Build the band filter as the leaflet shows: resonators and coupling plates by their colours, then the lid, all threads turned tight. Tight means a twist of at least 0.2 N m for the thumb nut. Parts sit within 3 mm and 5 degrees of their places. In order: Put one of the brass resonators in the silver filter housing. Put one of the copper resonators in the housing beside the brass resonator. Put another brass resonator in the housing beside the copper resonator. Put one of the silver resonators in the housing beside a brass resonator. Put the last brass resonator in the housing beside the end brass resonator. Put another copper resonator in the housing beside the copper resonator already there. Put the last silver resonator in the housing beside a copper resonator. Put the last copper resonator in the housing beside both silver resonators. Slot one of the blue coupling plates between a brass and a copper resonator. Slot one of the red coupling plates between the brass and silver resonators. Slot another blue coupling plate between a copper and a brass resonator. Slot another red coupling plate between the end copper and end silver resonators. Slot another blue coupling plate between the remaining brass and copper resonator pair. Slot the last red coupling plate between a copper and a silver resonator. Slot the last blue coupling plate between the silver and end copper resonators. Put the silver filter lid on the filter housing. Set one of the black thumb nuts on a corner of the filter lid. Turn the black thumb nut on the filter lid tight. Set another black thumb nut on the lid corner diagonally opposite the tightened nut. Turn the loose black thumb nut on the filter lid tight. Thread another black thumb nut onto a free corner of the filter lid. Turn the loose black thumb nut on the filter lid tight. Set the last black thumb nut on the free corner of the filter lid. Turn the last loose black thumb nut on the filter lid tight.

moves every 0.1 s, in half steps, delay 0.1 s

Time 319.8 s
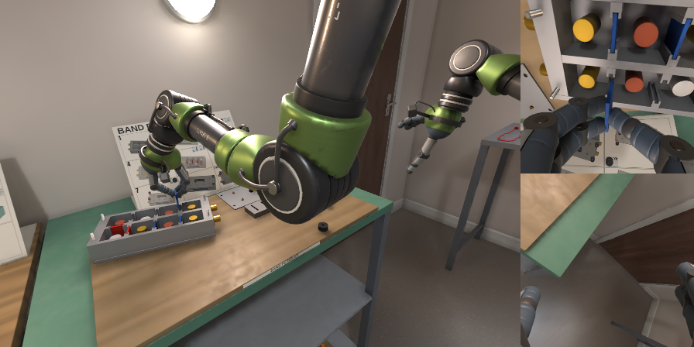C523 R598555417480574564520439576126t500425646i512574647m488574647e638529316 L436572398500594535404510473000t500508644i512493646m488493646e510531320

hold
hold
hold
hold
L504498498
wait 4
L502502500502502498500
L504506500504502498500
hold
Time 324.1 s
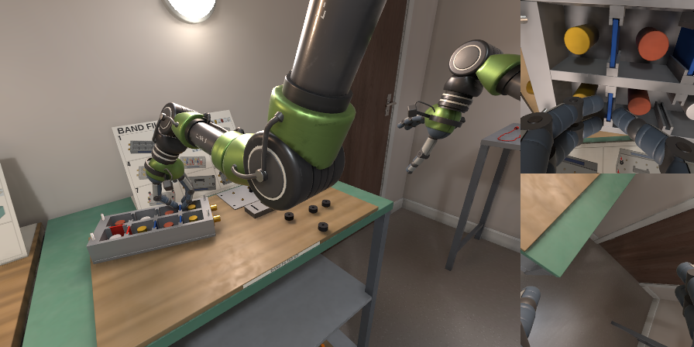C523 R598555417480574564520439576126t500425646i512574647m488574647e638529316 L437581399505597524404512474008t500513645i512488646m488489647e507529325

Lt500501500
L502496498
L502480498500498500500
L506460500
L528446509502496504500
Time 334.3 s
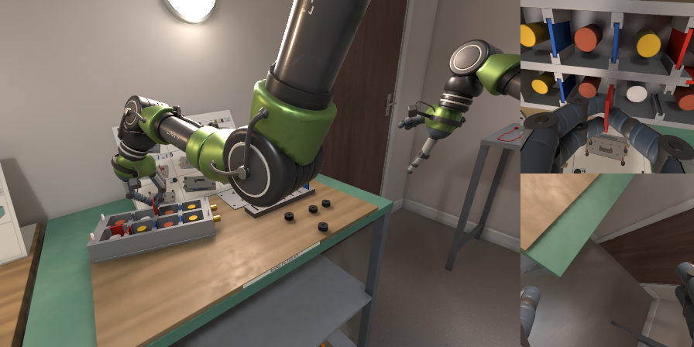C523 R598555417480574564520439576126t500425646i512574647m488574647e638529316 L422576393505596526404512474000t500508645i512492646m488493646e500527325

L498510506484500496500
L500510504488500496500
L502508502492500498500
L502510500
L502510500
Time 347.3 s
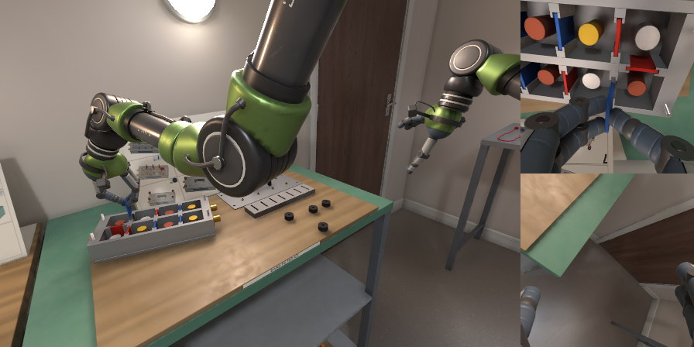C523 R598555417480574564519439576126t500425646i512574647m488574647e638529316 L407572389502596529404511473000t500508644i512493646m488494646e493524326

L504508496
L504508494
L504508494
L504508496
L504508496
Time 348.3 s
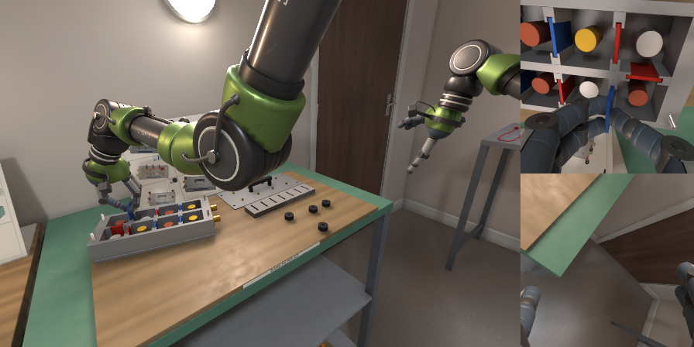C523 R598555417480574564519439576126t500425646i512574647m488574647e638529316 L407577389505597523405511472000t500509644i512493646m488494646e491523328

L500510504488500496500
L502508502492500498500
L502510500
L502510500
L502510500
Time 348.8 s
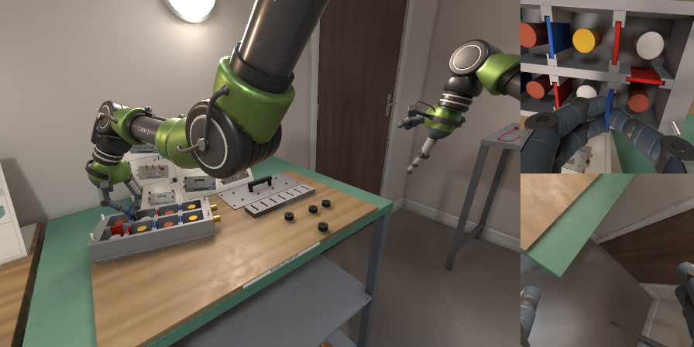C523 R598555417480574564519439576126t500425646i512574647m488574647e638529316 L407579390507598516405512472000t500509644i512493646m488494646e488520332

L502510500
L502510498
L502508498
hold
hold
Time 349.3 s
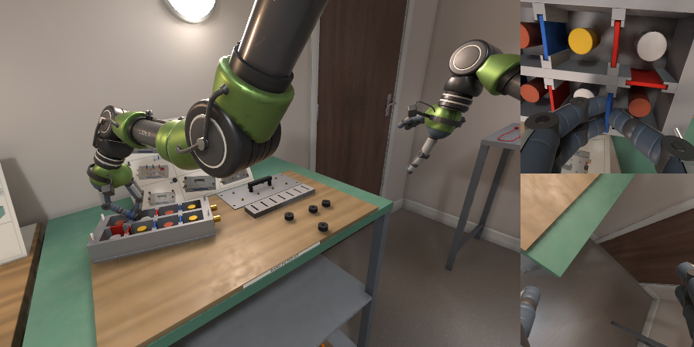C523 R598555417480574564519439576126t500425646i512574647m488574647e638529316 L407581390507598516405512472000t500509644i512493646m488494646e488520332

hold
L502484498t500487494i500513494m500512494
L504468500t500496498i500504498m500504498
L518452510t500501500i500499500m500499500
L536444521498498500500t500502500i500498500m500498500
L567450541496496502500t500503500i500497500m500497500
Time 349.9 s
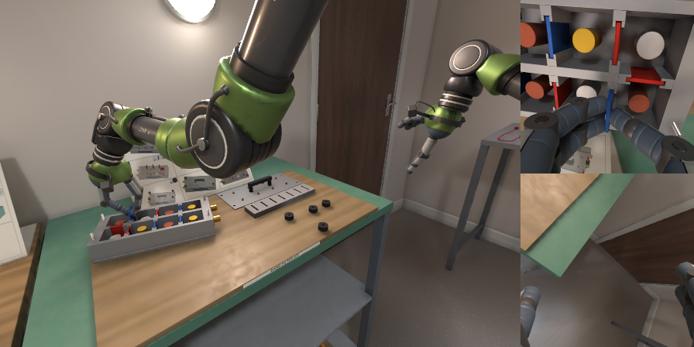C523 R598555417480574564519439576126t500425646i512574647m488574647e638529316 L407578390507598516405511472000t500510644i512492646m488493646e488520332

L595462558494494502500t500501499i500495500m500495500
L620480572494494502500t500508499i500486500m500486500
L636488585494494500500t500508496i500479500m500479500
L634494585494492502500t500522499i500474500m500473500
L632496583492490502500t500527500i500472500m500471500
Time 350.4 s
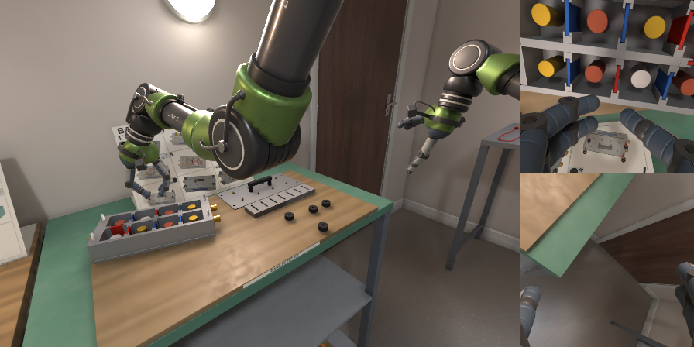C523 R598555417480574564519439576126t500425646i512574647m488574647e638529316 L424572401505599513406509468026t500524645i512480646m488481646e496522336

L630500581492490502500t500527501i500471500m500471500
L630498579492490502500t500524500i500474500m500474500
L630498581494492502500t500515500
L632498581494492502500
L632498581494492500500
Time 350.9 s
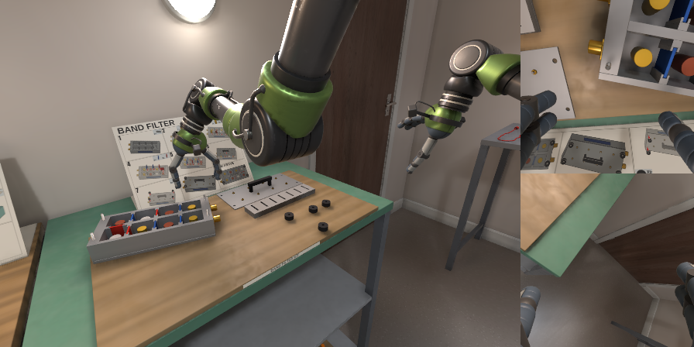C523 R598555417480574564519439576126t500425646i512574647m488574647e638529316 L450571418502600508408505461103t500561646i512441647m488441647e505521344

L632498581492492500500
L630498581492492500500i500499500
L628500581492492502500
L620506576494492502500
L607514566496494500500
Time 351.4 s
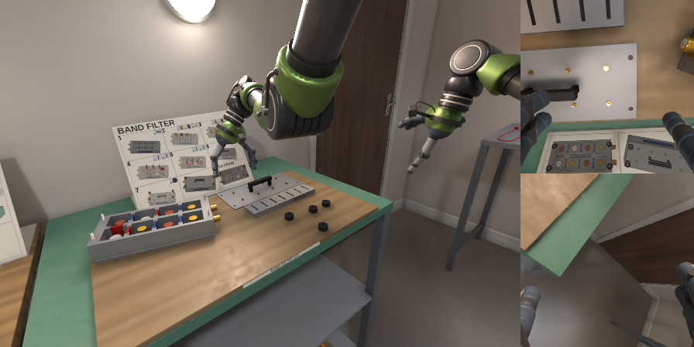C523 R598555417480574564520439576126t500425646i512574647m488574647e638529316 L475572435501600503410502456108t500563646i512438647m488438647e513515357

L585526550496494500500
L561534535
L534526519
hold
L504504500
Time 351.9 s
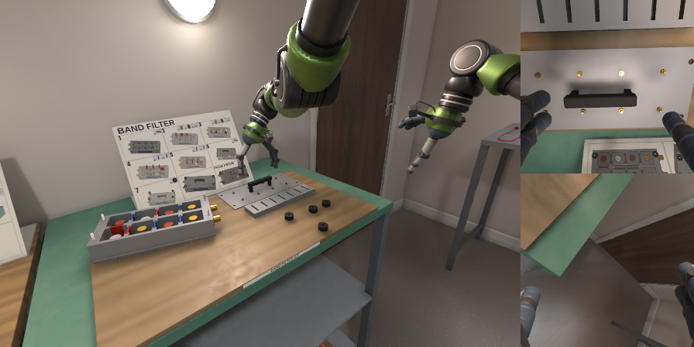C523 R598555417480574564520439577126t500425646i512574647m488574647e638529316 L492576445500600500412500453108t500563646i512438647m488438647e518505369

hold
L500500496
hold
hold
hold
hold
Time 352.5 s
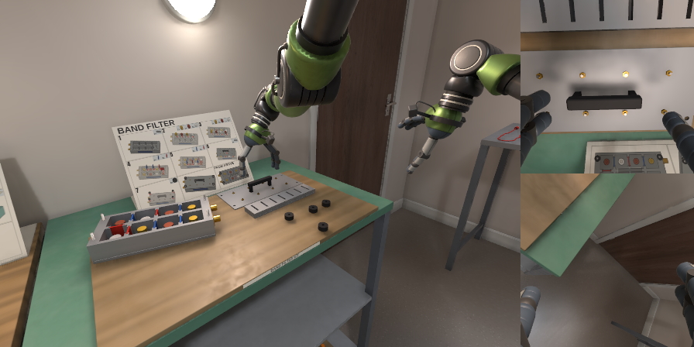C523 R598555417480574564520439577126t500425646i512574647m488574647e638529316 L492577445500600500412500453108t500563646i512438647m488438647e518505369

L498498496
hold
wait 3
L502520500
L502538504
L504548504
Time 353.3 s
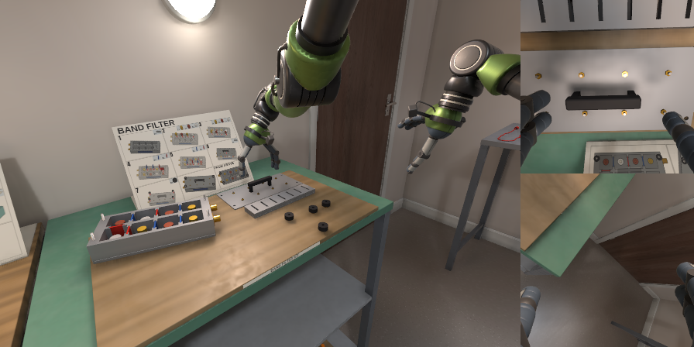C523 R598555417480574564520439577126t500425646i512574647m488574647e638529316 L492578445500600500412500453108t500563646i512438647m488438647e518504369

L502546500
L502538498
L500530496
hold
L500508496
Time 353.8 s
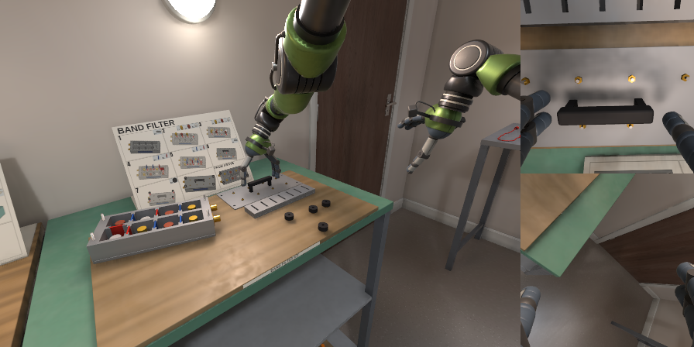C523 R598555417480574564520439577126t500425646i512574647m488574647e638529316 L492587446500600500412500453108t500563646i512438647m488438647e518498375

hold
hold
hold
hold
Lt500484500m500515501
Lm500522502
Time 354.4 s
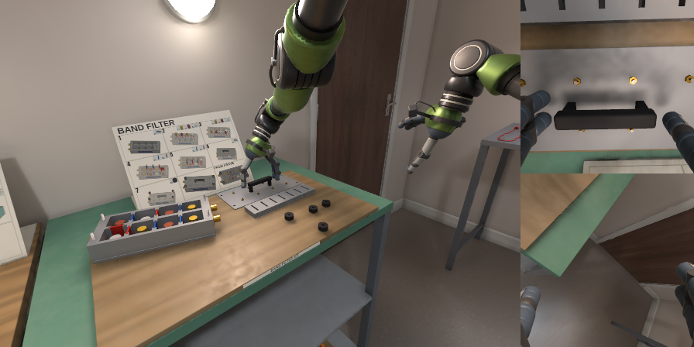C523 R598555417480574564520439577126t500425646i512574647m488574647e638529316 L492588446500600500412500453108t500563646i512438647m488438647e518497376

Lm500522501
Lt500490499m500522500
Lt500484499m500522500
hold
hold
hold
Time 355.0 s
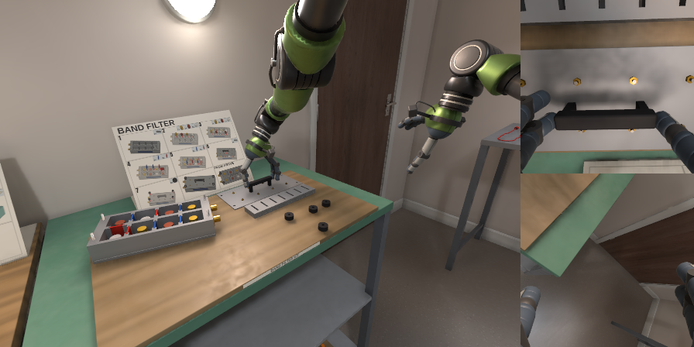C523 R598555417480574564520439577126t500425646i512574647m488574647e638529316 L492588446500600500412500453094t500553645i512438647m488446648e518497376

hold
hold
hold
L502494496
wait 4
L500476496
